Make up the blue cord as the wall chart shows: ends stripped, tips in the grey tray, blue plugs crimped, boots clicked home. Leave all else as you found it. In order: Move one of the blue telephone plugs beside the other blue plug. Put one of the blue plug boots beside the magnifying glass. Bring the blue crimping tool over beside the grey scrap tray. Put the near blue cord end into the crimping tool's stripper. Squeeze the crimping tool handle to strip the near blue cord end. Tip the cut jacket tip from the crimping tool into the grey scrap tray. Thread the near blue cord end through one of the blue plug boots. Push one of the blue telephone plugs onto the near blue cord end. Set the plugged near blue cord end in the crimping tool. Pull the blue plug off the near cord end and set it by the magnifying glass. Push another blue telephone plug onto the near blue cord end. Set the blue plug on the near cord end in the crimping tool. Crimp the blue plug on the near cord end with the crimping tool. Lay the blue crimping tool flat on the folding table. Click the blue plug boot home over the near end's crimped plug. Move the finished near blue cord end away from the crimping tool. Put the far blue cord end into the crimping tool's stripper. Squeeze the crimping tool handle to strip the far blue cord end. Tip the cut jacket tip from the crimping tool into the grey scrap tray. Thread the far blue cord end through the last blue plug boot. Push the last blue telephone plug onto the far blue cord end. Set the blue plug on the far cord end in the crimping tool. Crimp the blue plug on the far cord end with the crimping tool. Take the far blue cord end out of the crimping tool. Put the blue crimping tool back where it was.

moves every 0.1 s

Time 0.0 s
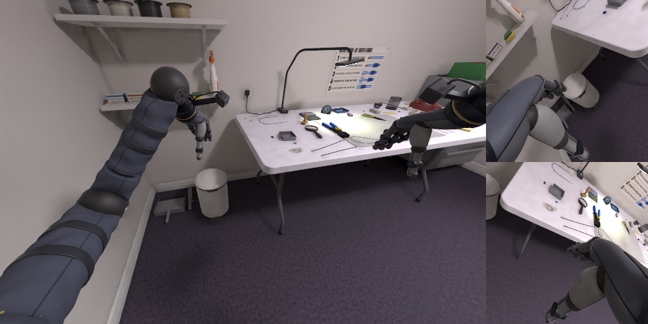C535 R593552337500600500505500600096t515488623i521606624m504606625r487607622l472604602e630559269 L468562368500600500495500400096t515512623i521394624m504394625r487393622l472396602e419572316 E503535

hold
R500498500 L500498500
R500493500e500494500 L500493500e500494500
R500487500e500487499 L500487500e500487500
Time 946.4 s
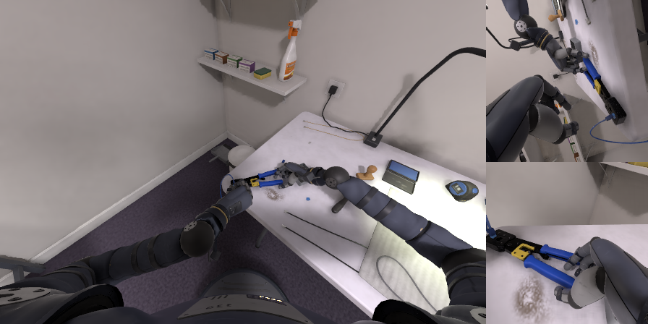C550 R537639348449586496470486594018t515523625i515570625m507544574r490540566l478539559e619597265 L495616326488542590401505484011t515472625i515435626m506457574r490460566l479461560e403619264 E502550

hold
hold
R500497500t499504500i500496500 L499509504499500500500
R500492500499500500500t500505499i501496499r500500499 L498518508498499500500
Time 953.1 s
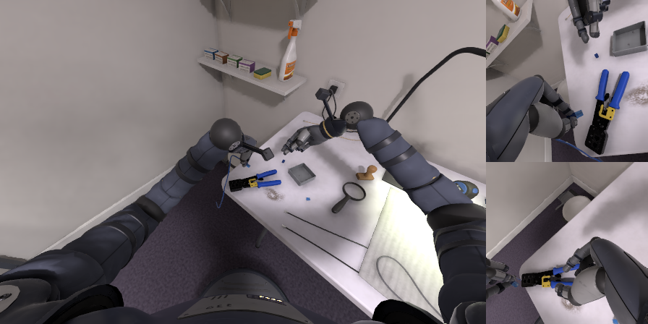C550 R538601355428561468503550587010t515528625i516565626m506544574r490540566l479539560e615584285 L502608348494600499455496411000t516464625i518449626m506455563r490457556l478458551e434606302 E502550

L508494507488489492500e498482515
L508494507488489492500i499516493e498482514
L508494507488489492500e498482513
L508494507488488492500t508480493i500514494e497482512
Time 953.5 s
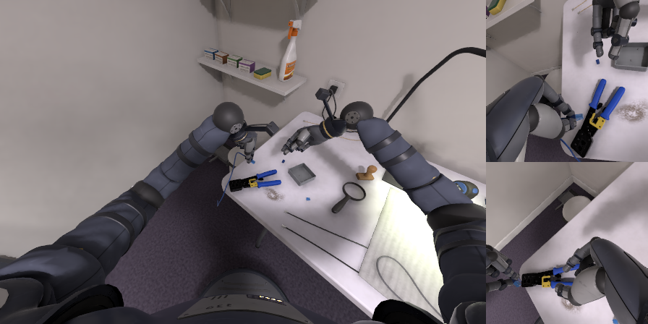C550 R538601355428561468503550587010t515528625i516565626m506544574r490540566l479539560e615584285 L507605350508598481470484406000t514465625i517450625m506455563r490457556l478458551e434598309 E502550

L508494507488488492500t508478492i502512495e496482511
L508495507488489492500e495483510
L508496507488489491500e495484509
L508496507488489491500t502481492i503517493e498489506
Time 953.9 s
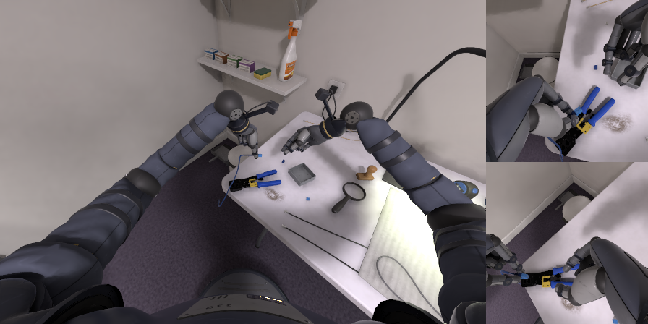C550 R538601355428561468503550587010t515528625i516565626m506544574r490540566l479539560e615584285 L511603353524591466483469406000t519462624i516446626m506455563r490457556l478458551e432590313 E502550

L509496506488489492500e503494504
L509496506488489492500e502493504
L509497506488489492500t500483494i503519493e500492504
L506498505491491494500e499495502
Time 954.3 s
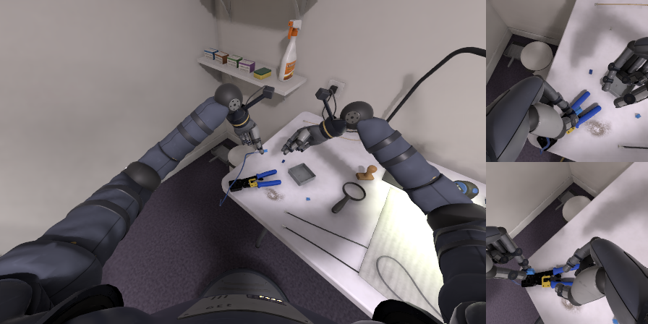C550 R538601355428561468503550587010t515528625i516565626m506544574r490540566l479539560e614584285 L515601355541579456494454412000t519461624i519446627m506455563r490457556l478458551e432587315 E502550

L503499503496496497500i501521491e500498501
Lt504482493
hold
Lt509482493i501517493
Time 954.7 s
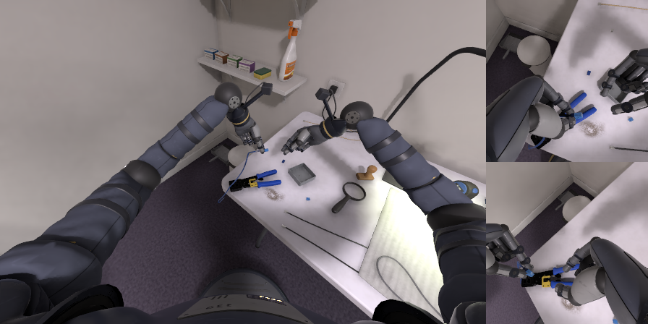C550 R538601355428561468503550587010t515528625i516565626m506544574r490540566l479539560e615584285 L517600356545577454496451413000t514462624i517447626m506455563r490457556l478458551e433586315 E502550

hold
hold
Li497520491
hold
